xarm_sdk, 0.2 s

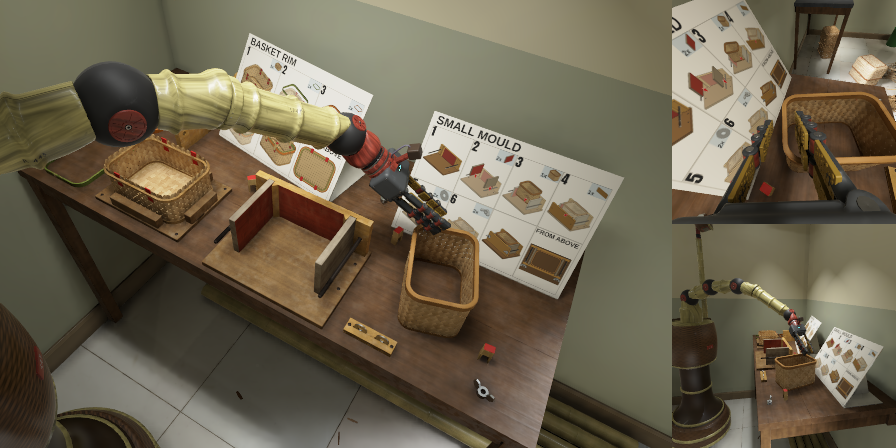R 1017 -69 142, 61 -49 -62, -63 -78 0, 35. Base. Camera 474 -556 869, 34 57 -75, 89 -45 6
arm.set_servo_cartesian([1016.6, -68.7, 142.2, -179.8, -51.5, -39.0])
arm.set_gripper_position(228)
base.move(0.0, 0.0, 0.0)

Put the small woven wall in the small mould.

arm.set_servo_cartesian([1029.4, -79.0, 125.7, -179.6, -51.7, -39.1])
